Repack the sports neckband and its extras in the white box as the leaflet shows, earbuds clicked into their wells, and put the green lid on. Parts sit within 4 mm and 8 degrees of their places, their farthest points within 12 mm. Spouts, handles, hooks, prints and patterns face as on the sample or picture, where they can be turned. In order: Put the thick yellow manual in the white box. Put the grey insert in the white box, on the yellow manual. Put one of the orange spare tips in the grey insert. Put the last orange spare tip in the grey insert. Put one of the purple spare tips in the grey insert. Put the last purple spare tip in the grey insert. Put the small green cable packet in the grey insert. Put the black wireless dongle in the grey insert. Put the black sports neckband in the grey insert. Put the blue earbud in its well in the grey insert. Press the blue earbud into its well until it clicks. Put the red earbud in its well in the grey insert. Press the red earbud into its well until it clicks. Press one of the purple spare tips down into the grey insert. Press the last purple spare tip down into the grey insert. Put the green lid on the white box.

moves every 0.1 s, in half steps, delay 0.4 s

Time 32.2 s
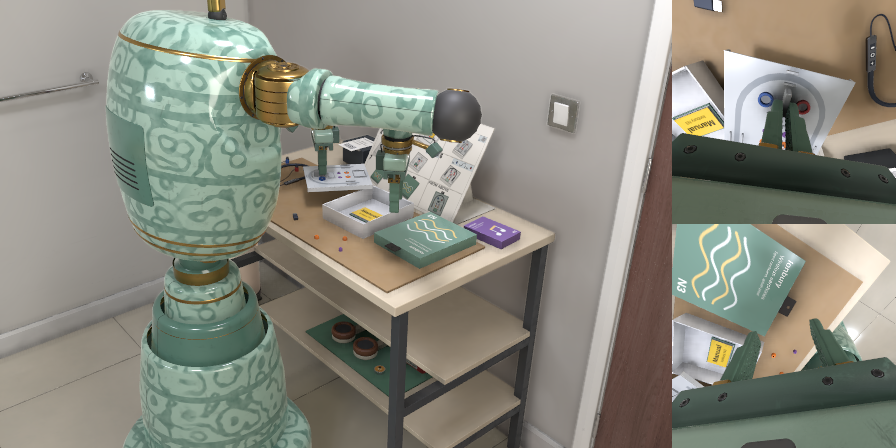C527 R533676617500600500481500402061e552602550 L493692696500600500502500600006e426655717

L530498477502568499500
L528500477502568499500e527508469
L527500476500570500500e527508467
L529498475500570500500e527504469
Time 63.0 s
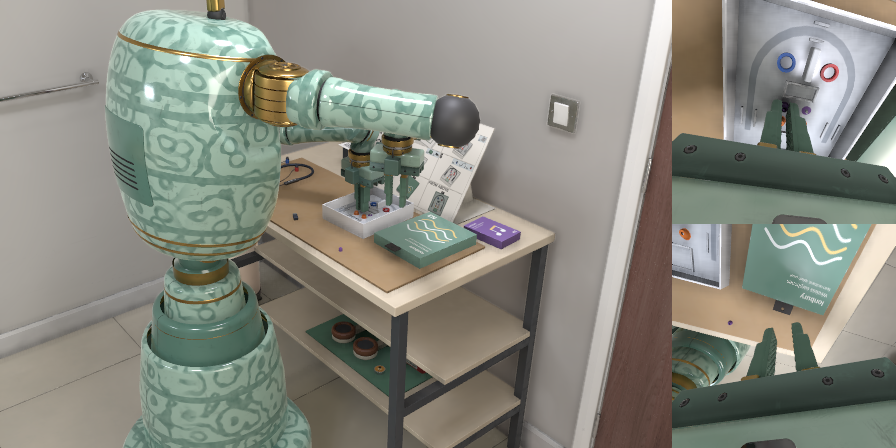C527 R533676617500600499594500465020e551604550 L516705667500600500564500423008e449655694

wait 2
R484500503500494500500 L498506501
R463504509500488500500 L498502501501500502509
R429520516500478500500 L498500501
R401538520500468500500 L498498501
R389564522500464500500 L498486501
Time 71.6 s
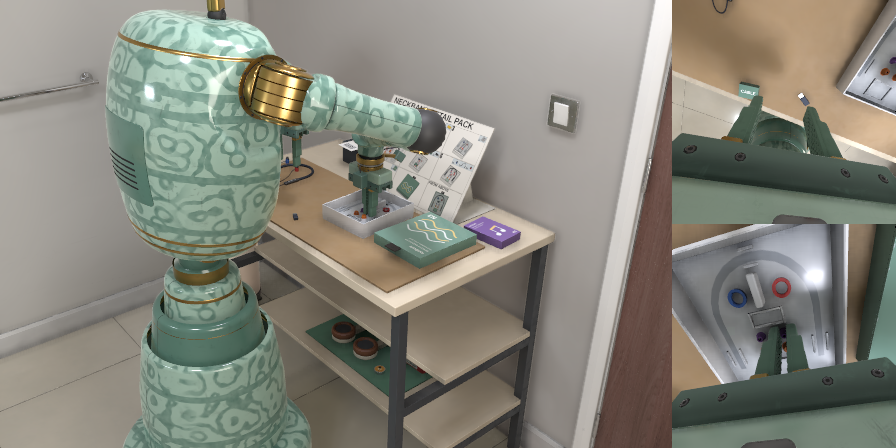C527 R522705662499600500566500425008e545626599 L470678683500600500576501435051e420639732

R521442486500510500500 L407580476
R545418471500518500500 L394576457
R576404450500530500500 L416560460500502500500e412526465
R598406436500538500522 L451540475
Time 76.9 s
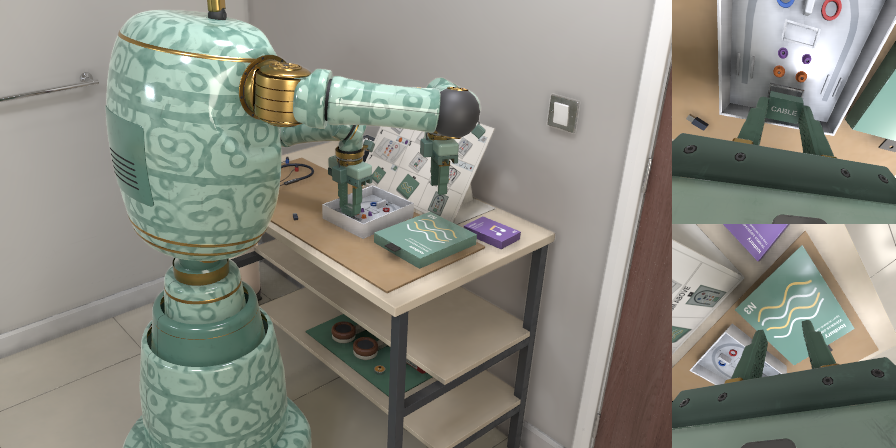C527 R560676637500600500519500402043e554606568 L509699655501600500565500424038e448657694

L499502498
L499506498
L498510501
L498510501
L500510500500498500500
L499510498
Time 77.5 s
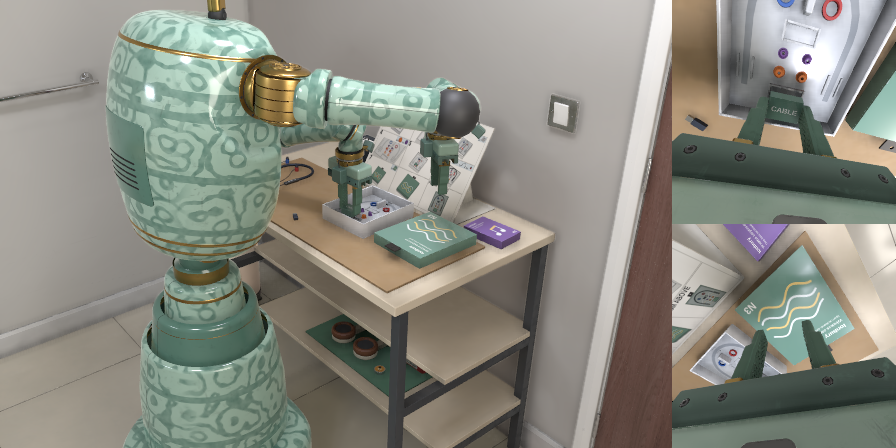C527 R560676637500600500519500402043e554606568 L508699655501600500565500424038e447657694

L498510501
L498510501
L500510500
L500508500
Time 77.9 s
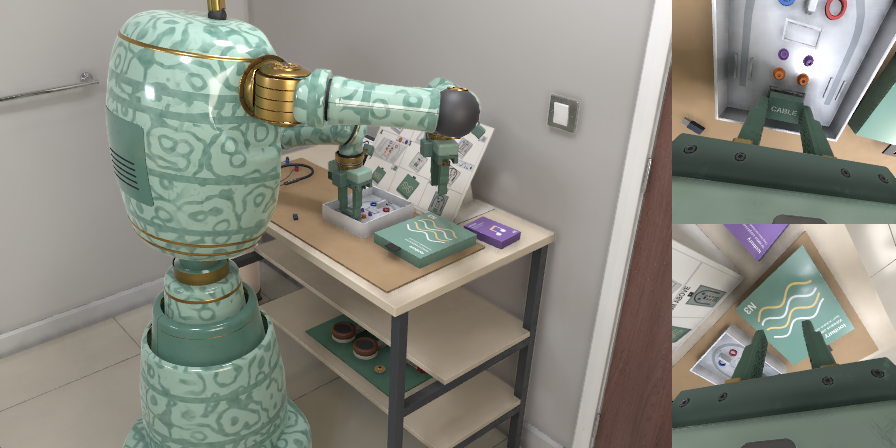C527 R560676637500600500519500402043e554606568 L508702655500600500566500425038e447658693

L500500500
hold
hold
hold
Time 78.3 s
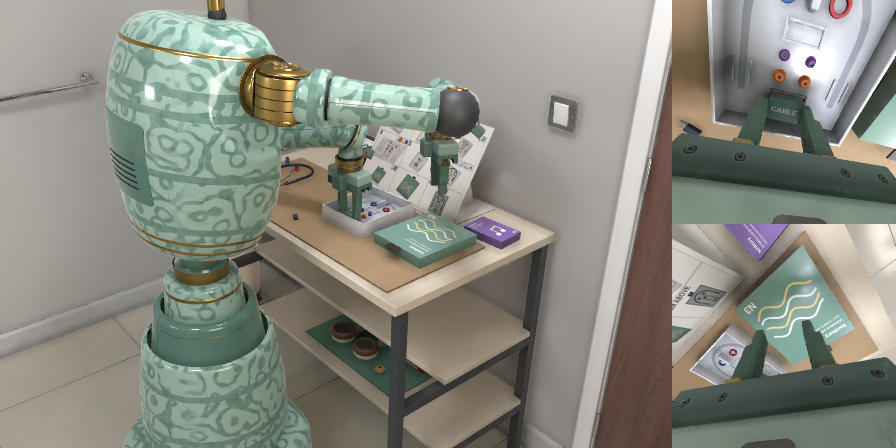C527 R560676637500600500519500402043e554606568 L508704655500600500566500425038e446658693

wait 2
L500498500
L500496500500500500511
hold
L499498498
hold
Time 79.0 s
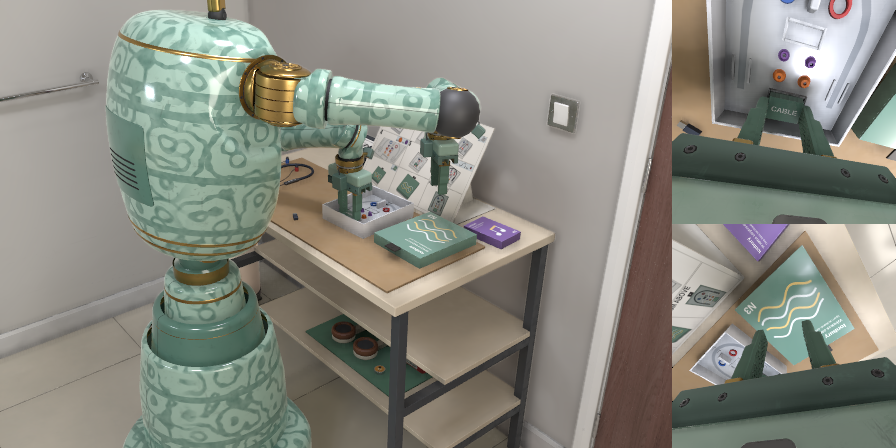C527 R560676637500600500519500402043e554606568 L508704655500600500566500425038e446658693

L497498499
L498486501
L498472501
L492468503500504500500
L477472506500510500500
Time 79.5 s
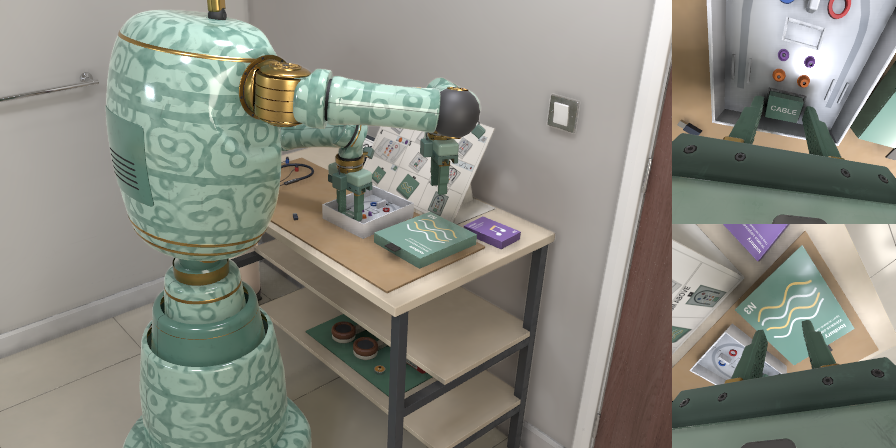C527 R560676637500600500519500402043e554606568 L508703655500600500566500425049e446658693

L446482517500522500500
L416494527501536502497
L391506534501548502500e418518556
L381516535501552502497e400522552
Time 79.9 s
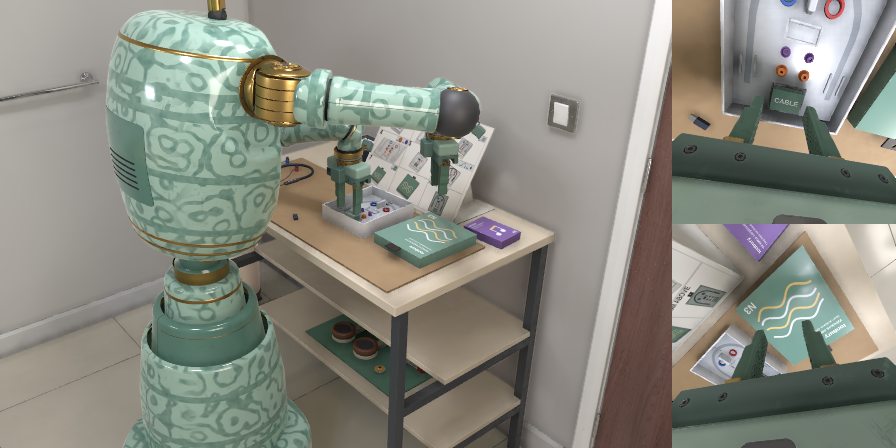C527 R560676637500600500519500402043e554606568 L507698656501600500564500423049e447657694

L394526531501544502500e401520537
L418534525499534504500e416518519
L452528515501522504500
L479518507501510502500
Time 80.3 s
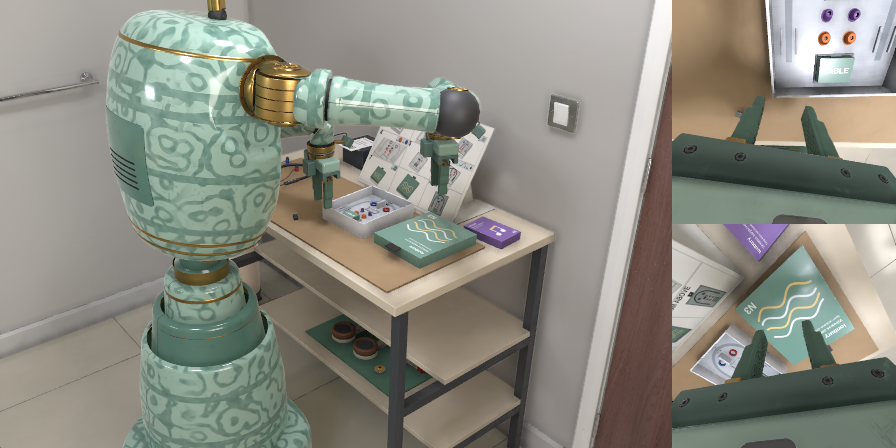C527 R560676637500600500519500402043e554606568 L485698663501600500535500406043e430660708

L494510502
hold
hold
hold
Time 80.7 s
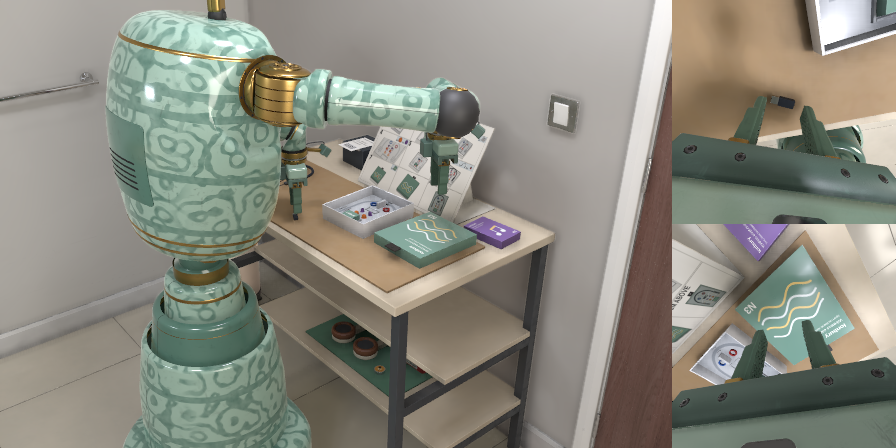C527 R560676637500600500519500402043e554606568 L474703667500600500519500402043e418663710

L497504499500502500500
L497512497500504500500
L497518497
L499522498502502499500
L500516500
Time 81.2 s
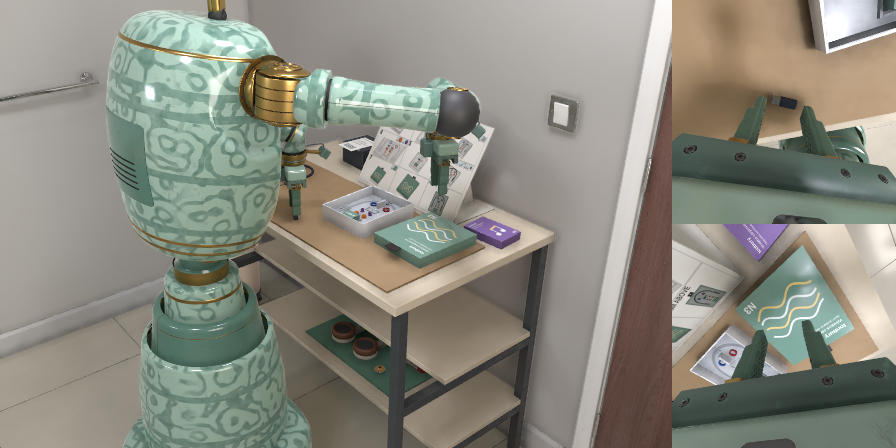C527 R560676637500600500519500402043e554606568 L473704667500600500518500402043e416663710

L500506500500500500497
L500502500500500500496
hold
L498498501499500498497
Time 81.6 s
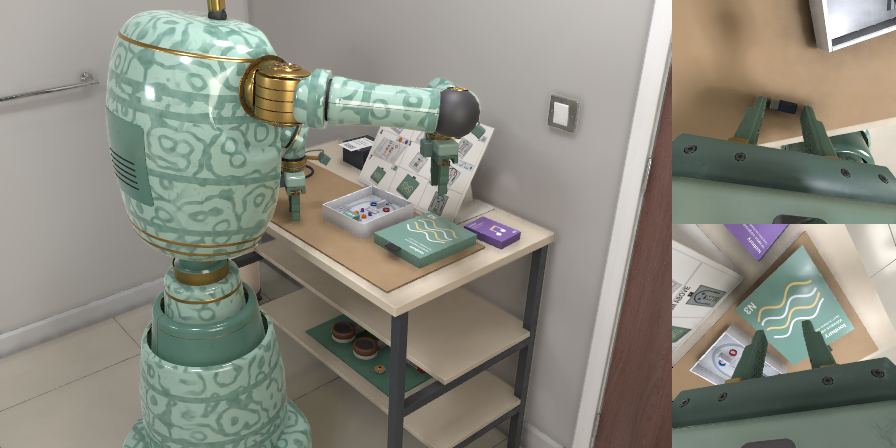C527 R560676637500600500519500402043e554606568 L473708666500600501516501401043e415665708

L498498501
L500500500500500500497
hold
L499498498500500500497
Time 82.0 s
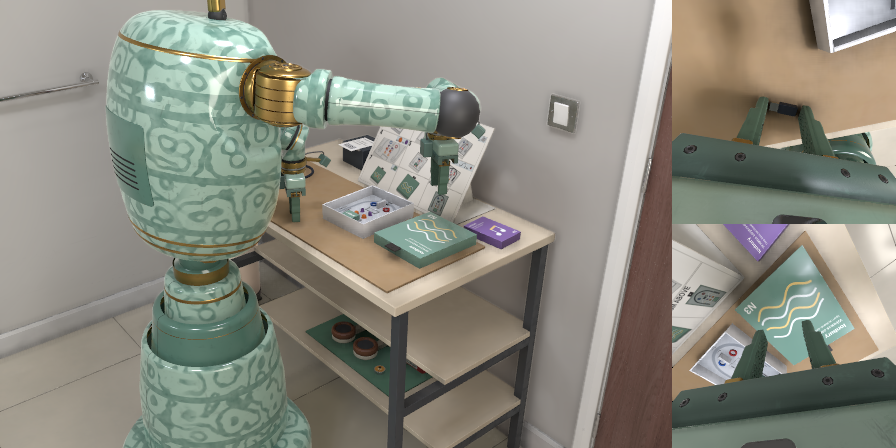C527 R560676637500600500519500402043e554606568 L473709666500600500516500401036e414665708

hold
hold
L500498500
L504486501500492500500
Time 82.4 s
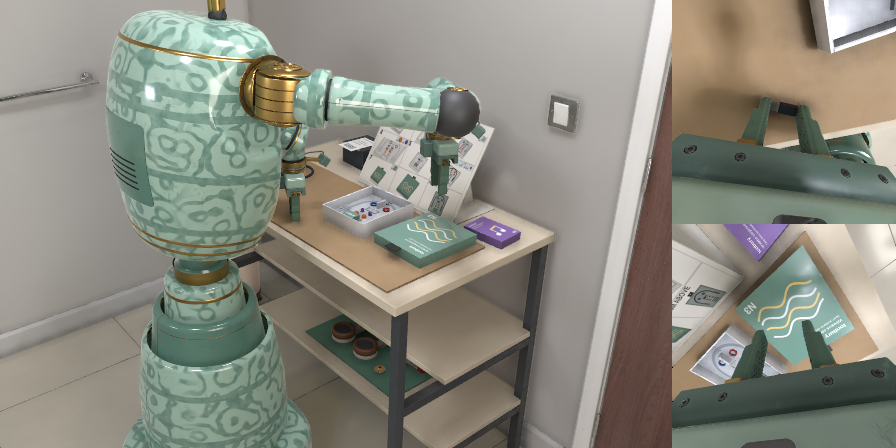C527 R560676637500600500519500402043e554606568 L473709666500600500516500401031e415665708

L509470501500482500500
L515450499500464500500
L523440498500448500500
L530454500500438500500e546476511
L532474500500434500500e537484504
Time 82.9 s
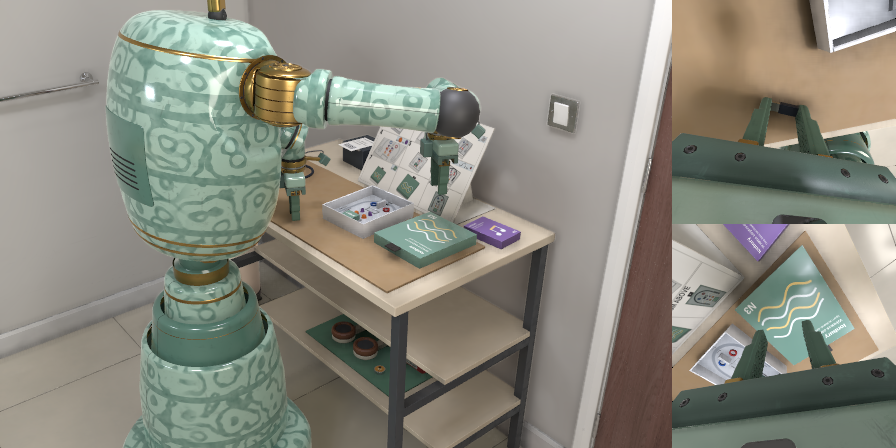C527 R560676637500600500519500402043e554606568 L474708666500600500518500402031e415665708

L530490500500430500500e530488500
L530498502500432500500e525492498
L532500501499432498500e524494496
L532498500499430498500e523494494
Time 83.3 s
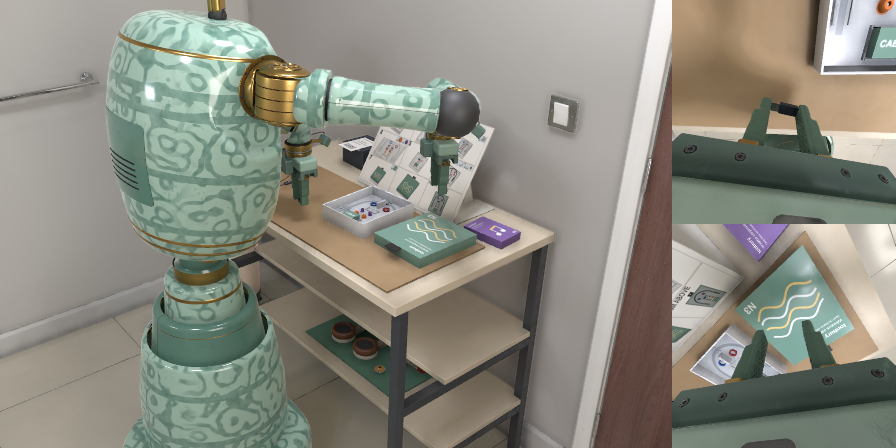C527 R560676637500600500519500402043e554606568 L478697666500600500551500414031e424660711

L532498501499430498500e523492494
L532498501499432498500e523492492
L530500500500432500500e523494492
L532498500500430500500e523494492
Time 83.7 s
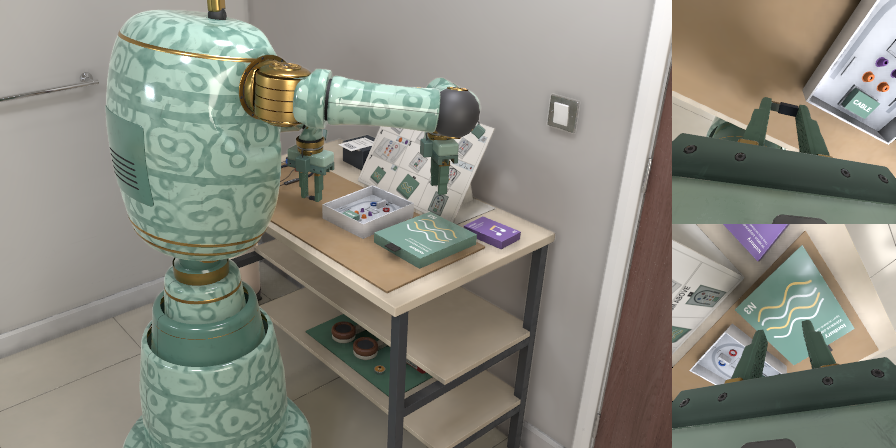C527 R560676637500600500519500402043e554606568 L485696667500600500587500450031e430658711

L532498501499430498500
L530498502499432498500
L530500502499432498500
L532500501500432500500e521496486
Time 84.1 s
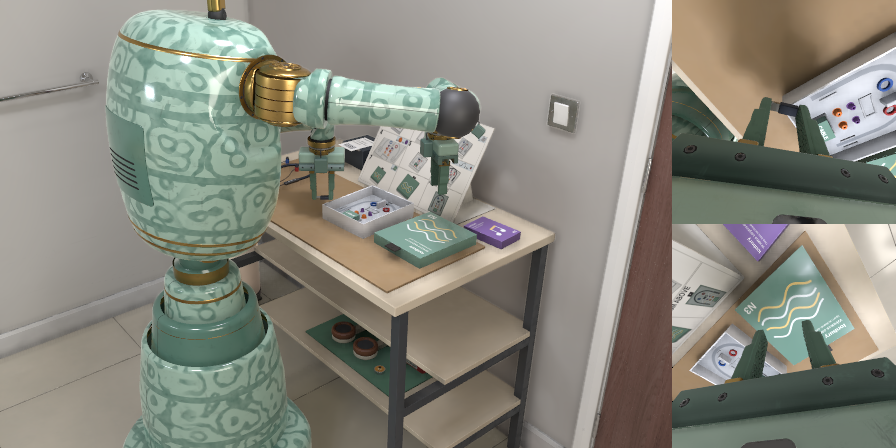C527 R560676637500600500519500402043e554606568 L492696667500600500600500500031e435656709

L532500500500432500500e519498483
L532502500499432498500
L532504500499432498500
L530504502499430498500
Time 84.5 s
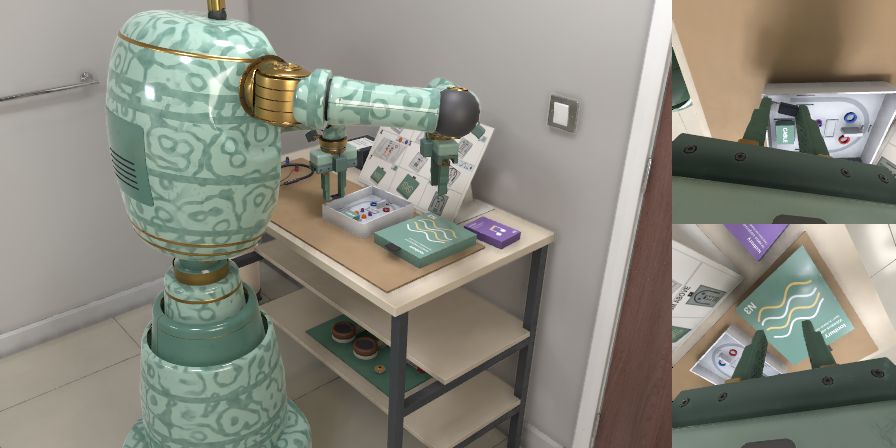C527 R560676637500600500519500402043e554606568 L499696667500600500587500550031e440654708

L532504501501430497500
L532504500500432500500
L530504500500434500500e518498479
L530504502499432498500e517500477
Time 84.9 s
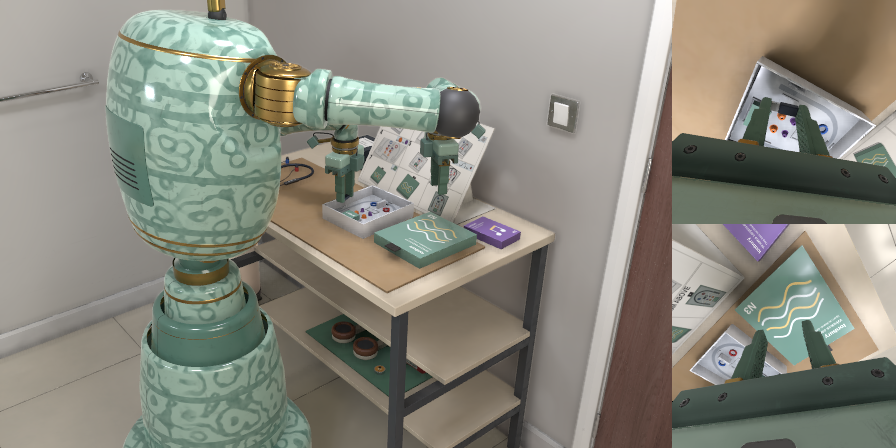C527 R560676637500600500519500402043e554606568 L506697667499600500551501586031e445653704

L530504502499432498500
L532504501499432498500
L530504500501436497500
L525504500501444497500
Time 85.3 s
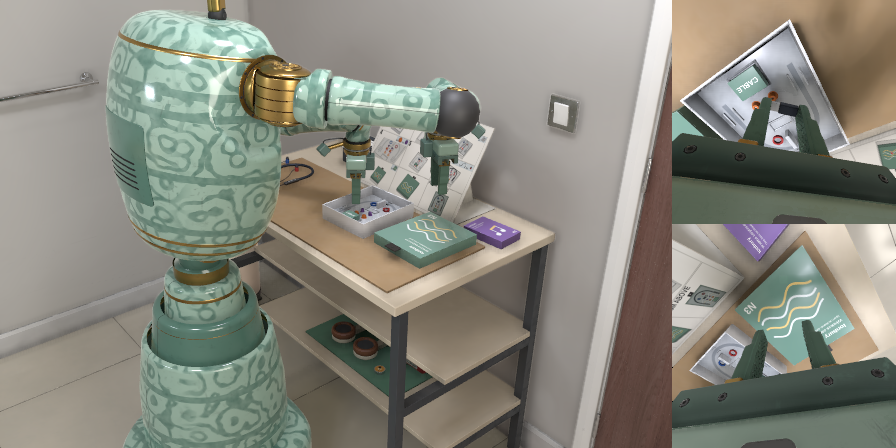C527 R560676637500600500519500402043e554606568 L513698667499600500501500600031e449652700

L517502500500460500500
L511502500500476500500
L504500499499490498500
hold
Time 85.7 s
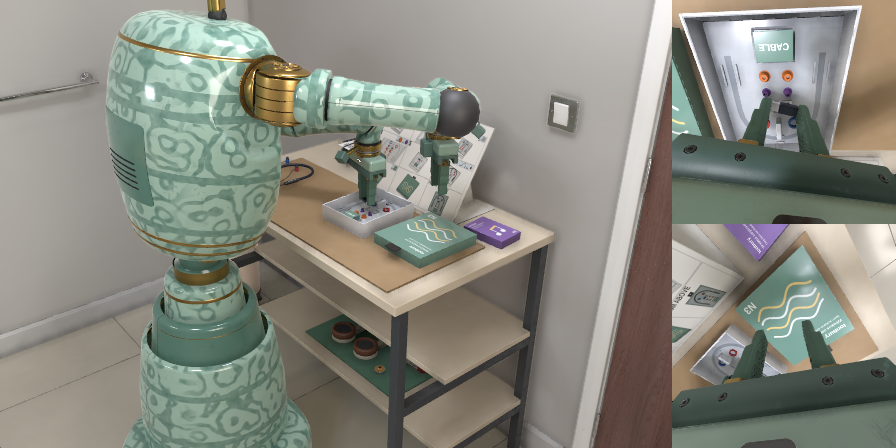C527 R560676637500600500519500402043e554606568 L521699668500600500448500585031e454651695

hold
hold
L500502500
L498504501
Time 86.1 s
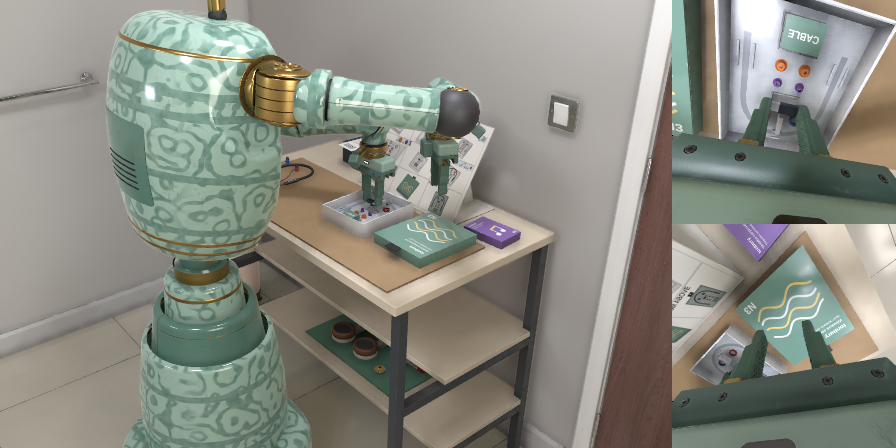C527 R560676637500600500519500402043e554606568 L523700668500600500435500576031e455650694

L498506501
L498508501
L500510500
L500508500500498500500
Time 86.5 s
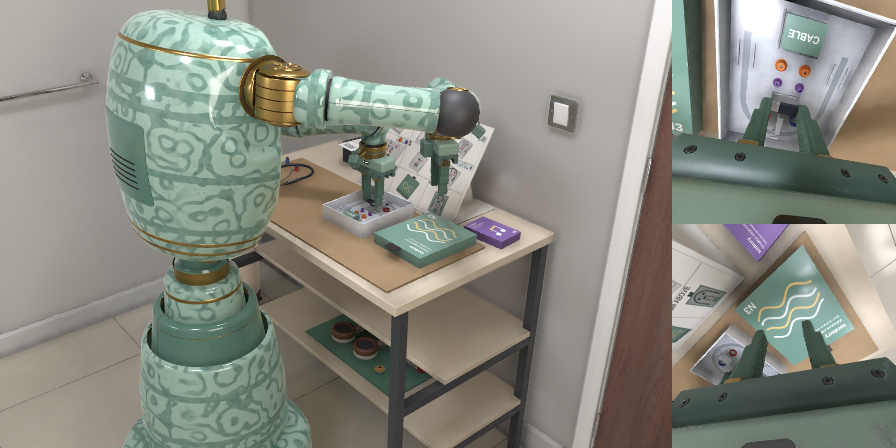C527 R560676637500600500519500402043e554606568 L523700668500600500435500576031e455650694

L500508500
L498508501
L498510501
L500510500
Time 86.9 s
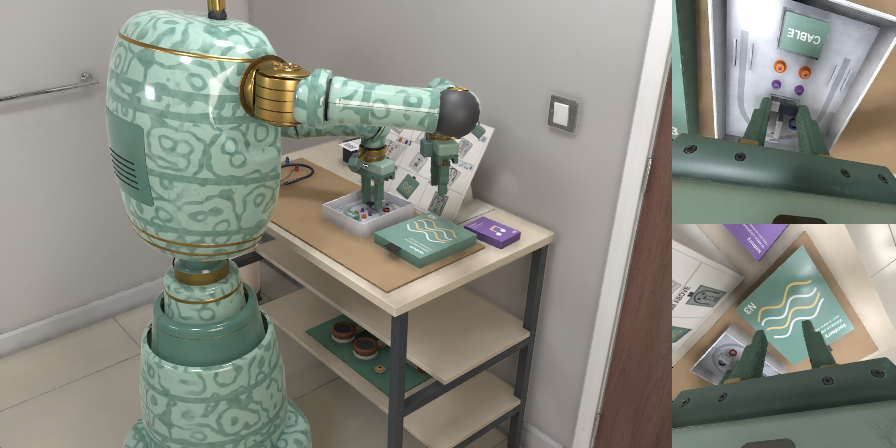C527 R560676637500600500519500402043e554606568 L523702668500600499435500576031e455651694

L500510500
L500508500
L498496501
hold
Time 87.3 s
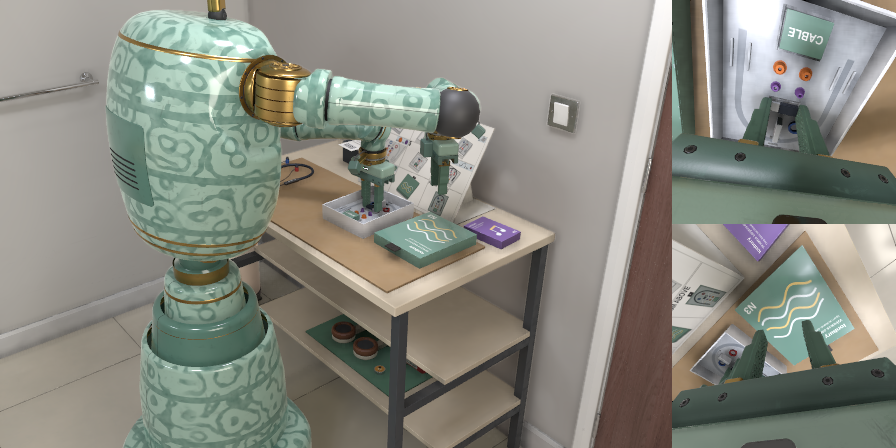C527 R560676637500600500519500402043e554606568 L523705668500600499434500575031e454651693

hold
L499498498
hold
hold
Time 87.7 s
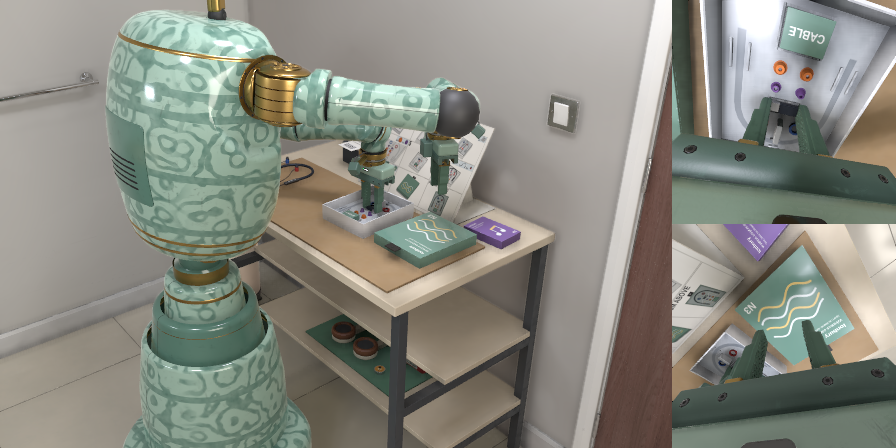C527 R560676637500600500519500402043e554606568 L523705668500600499434500575031e454651693

R502498495500510500500 L500500500500500500511
R509498488500522500500 L498496501
R517498477500540500500 L498484501
R525500468500558500500 L497472503
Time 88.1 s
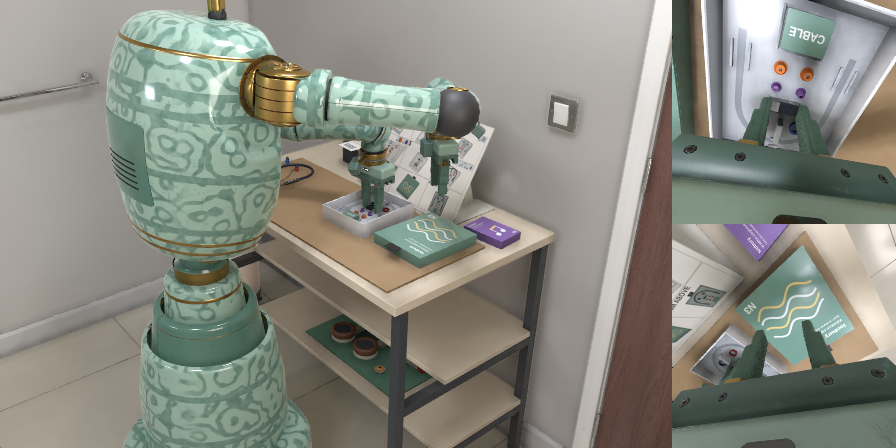C527 R560676637500600500519500402043e554606568 L523705668500600499434500575031e454651693

R529500462500572500500 L486464522500496500500
R532498459500578500500 L471462544500492500500
R530498460499576498500 L452474574500486500500
R527498463499570498500 L436492597501482502497
